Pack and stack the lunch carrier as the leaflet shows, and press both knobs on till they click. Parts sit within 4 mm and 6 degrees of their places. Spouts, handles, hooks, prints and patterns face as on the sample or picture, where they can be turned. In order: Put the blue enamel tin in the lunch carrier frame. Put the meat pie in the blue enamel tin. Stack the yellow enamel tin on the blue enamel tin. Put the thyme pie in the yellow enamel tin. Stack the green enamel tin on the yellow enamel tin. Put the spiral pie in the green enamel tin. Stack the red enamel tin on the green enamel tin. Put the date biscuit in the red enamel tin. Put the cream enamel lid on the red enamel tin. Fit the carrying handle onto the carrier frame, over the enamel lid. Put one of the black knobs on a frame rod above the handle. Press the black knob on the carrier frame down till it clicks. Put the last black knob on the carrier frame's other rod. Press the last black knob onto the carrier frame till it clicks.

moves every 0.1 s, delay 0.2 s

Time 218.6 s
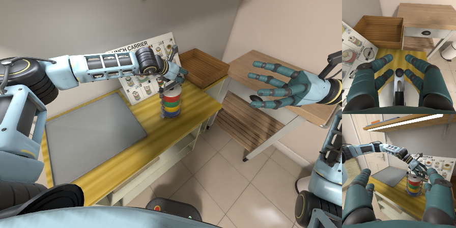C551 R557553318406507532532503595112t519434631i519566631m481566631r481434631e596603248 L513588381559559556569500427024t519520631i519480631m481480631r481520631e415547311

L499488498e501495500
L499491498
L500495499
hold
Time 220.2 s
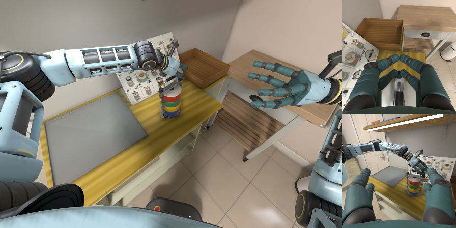C550 R556551318406507533533503594112t519434631i519566631m481566631r481434631e594601248 L512582381559559555568500427000t519508630i519493630m481491630r481509630e414542311

L499507499t500503502i500495502m500497503r500503503
L499509499i500495502
L499512499t500503501m500496502r500504502
L499513499t500501500
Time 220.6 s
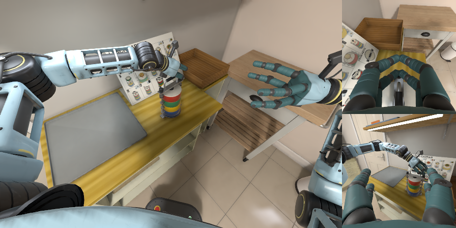C550 R556551318406507533533503594112t519434631i519566631m481566631r481434631e594601248 L512583381559559555568500427000t519507630i519494630m481493629r481507629e414543311

L499513500
L499513501r500503502
Lm500498501
Lr500504502
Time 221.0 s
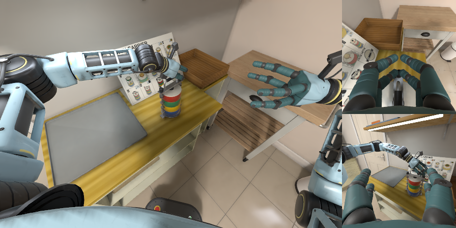C551 R557553319406507532532503595112t519434631i519566631m481566631r481434631e596603249 L513585382559558556569500427003t519510631i519491631m481491630r481508630e415545312

Lm500498502
Lr500505503
hold
Lm500497502r500505503
L499510501r500506503
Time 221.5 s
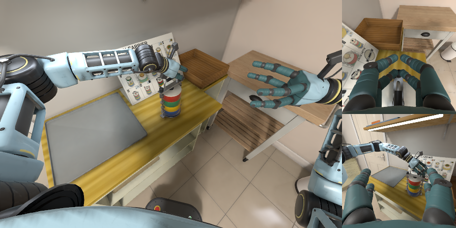C551 R557553319405507532532503595112t519434631i519566631m481566631r481434631e596604250 L513586382559558556569500428003t519510631i519491631m481491631r481508630e416546312

L499506501
L501497500
L505486498t500502500i500497500m500494502r500509503
L514475493t500514500i500485500m500480501r500523502
L524466487t500526500i500474500m500465499r500536499
L532466480t500534500i500466500m500465498r500534498
